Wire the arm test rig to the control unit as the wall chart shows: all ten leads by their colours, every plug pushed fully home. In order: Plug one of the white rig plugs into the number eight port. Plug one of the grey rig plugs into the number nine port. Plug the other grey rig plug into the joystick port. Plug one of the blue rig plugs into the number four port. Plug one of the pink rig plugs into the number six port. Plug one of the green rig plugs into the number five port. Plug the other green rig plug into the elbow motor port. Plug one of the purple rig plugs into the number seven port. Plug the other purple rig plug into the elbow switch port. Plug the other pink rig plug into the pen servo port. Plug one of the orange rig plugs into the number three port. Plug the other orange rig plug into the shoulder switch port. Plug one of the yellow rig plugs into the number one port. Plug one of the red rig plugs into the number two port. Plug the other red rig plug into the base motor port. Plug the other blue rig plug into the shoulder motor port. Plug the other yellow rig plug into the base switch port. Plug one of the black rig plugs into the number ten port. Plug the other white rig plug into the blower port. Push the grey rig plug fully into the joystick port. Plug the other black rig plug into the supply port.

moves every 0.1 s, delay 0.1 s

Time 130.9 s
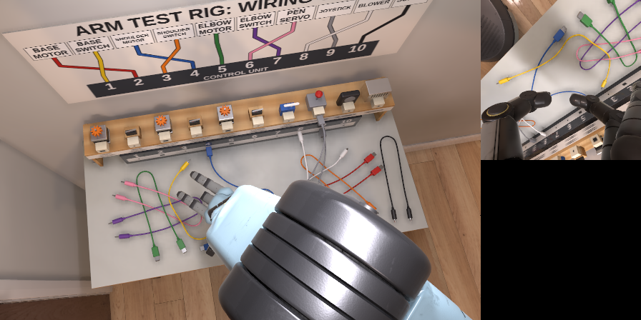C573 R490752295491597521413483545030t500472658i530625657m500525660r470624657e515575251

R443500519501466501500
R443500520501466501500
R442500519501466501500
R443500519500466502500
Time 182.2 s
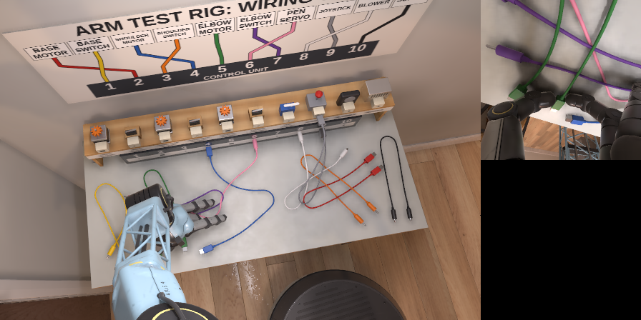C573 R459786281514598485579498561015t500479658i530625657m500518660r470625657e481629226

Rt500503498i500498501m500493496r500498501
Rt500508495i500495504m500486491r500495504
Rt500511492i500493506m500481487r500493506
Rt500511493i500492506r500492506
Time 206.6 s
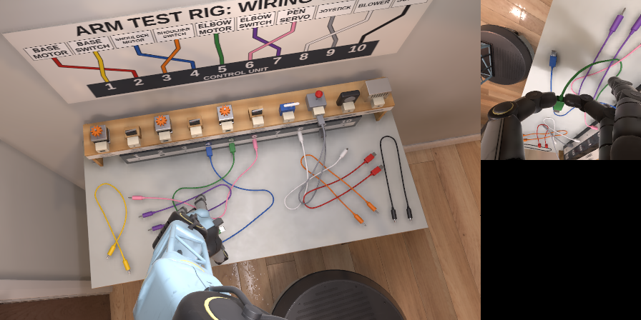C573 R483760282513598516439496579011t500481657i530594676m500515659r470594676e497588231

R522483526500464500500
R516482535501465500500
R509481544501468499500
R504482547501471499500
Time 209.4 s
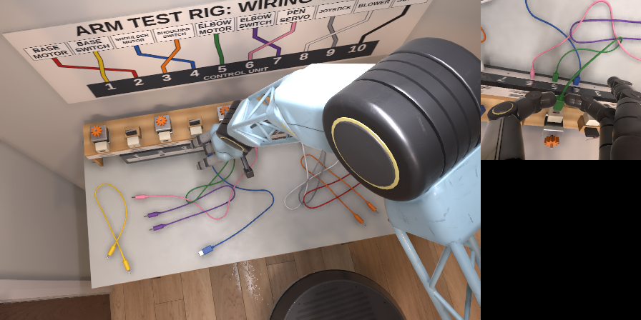C573 R494752340489597520406496467012t500481657i530594676m500516660r470594677e539583286

R499502504
R500500505
hold
R500499501
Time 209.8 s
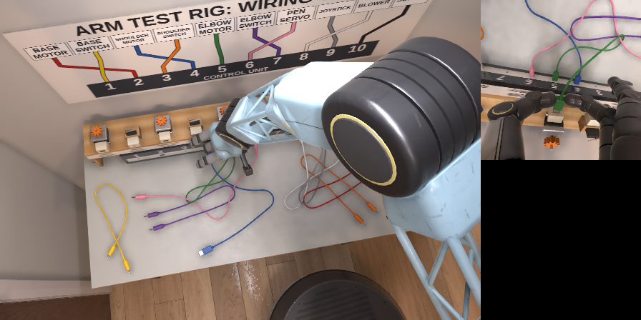C573 R494753342489597520406496467012t500481657i530594676m500516660r470594677e539584287

Rt500508496m500489495r500501500
Rt500506497m500491496
R500499501t500508495m500488494
R500499502t500510494m500485492
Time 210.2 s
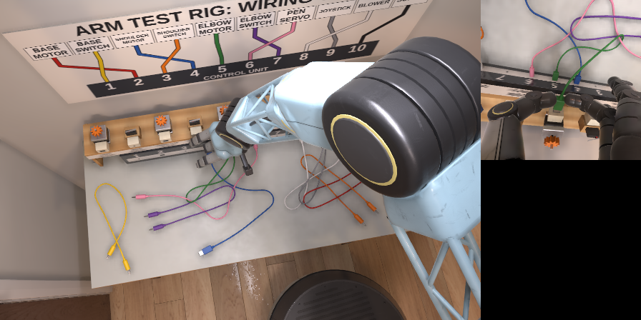C573 R494752342489597520406496467012t500481657i530594676m500516660r470595677e539584287

R499500503t500511493m500483491
R499501505t500512493m500482490
R499500507t500514492m500480489
R498500508
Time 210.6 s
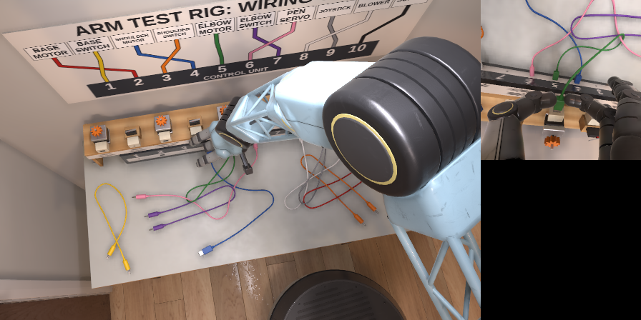C573 R494753343489597520406496467011t500481657i530594676m500516660r470595677e539584288

R498500508
R497499509t500513492
R497499511
R497499511t500513493m500479487
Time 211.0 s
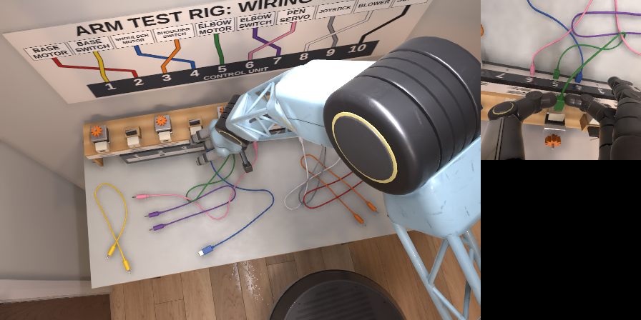C573 R494753344490597520405497468011t500481657i530594676m500516660r470595677e539585288

hold
hold
R499500504t500510495m500483491
R500500500t500503498m500494497
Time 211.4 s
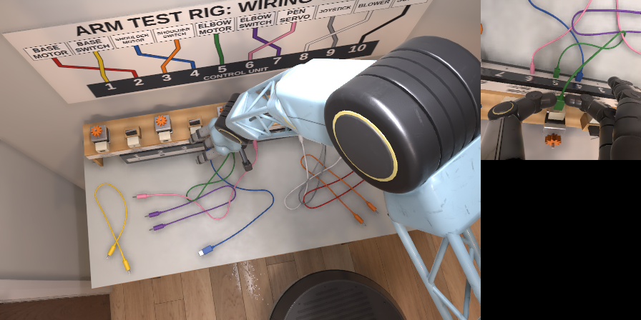C573 R493753344489597520406497467011t500481657i530594676m500516659r470595677e540586289

R500501497497501501500t500499500m500499500
R501502494494502502500m500501500
R502502493493503502500t500499500
R500501494493503503500
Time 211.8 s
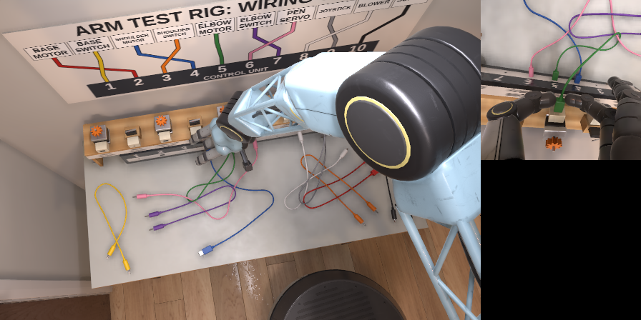C573 R494753343488598516405493470014t500480657i530594676m500517660r470595677e543586291

R499501496495502502500t500498500i500502499m500502500r500502499
Ri500510495m500503500r500510495
R500500500i500513493r500514492
Rt500502500i500528482m500498500r500527482
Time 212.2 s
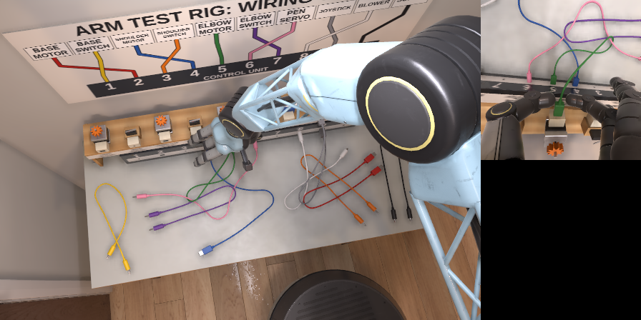C573 R494754342486598511404490472017t500478657i530600673m500519660r470601674e549587296

Rt500505500m500495500
hold
Rt500504500m500495500
Rt500498500i500501499m500495500
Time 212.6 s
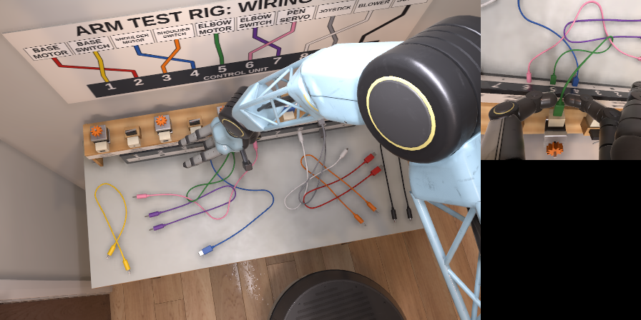C573 R494754342486598511404490472010t500482657i530624657m500515660r470622659e549587296

Rm500495500
Rm500495500
Rm500498500
Rt500503500i500499501m500498499r500501499
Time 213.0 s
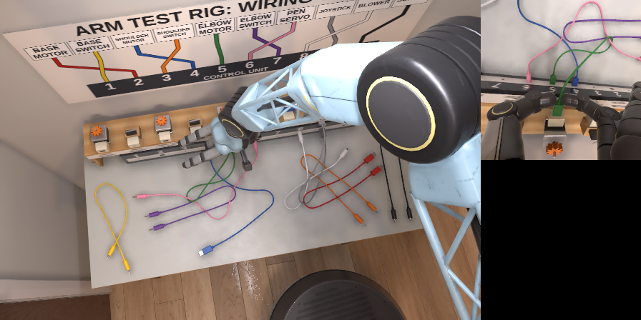C573 R493754341486598511404490472007t500480657i530625657m500510660r470623659e549587296

Rt500504499i500495504m500497498r500498502
Ri500493506r500496503
R500499502t500503499i500493506r500495504
R500499505i500492506
